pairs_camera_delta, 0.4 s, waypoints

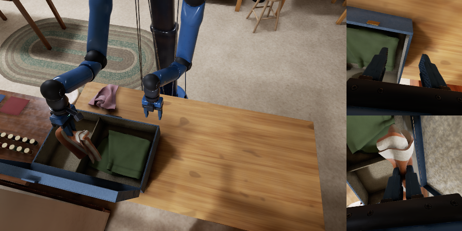R -438 68 882, -7 71 70, -25 67 -70, 12. L -102 0 1070, -3 65 76, 97 19 -12, 61. Base. Camera 1170, -1 -48 -88

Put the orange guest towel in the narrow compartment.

R: position x=+1 y=+0 z=-1 rotation rx=-0.1 ry=-0.1 rz=-0.1 grip=-4 | L: position x=+2 y=+0 z=+0 rotation rx=+0.0 ry=-0.1 rz=+0.0 grip=+1 | base forward=+4 left=-70 turn_left=-0.1
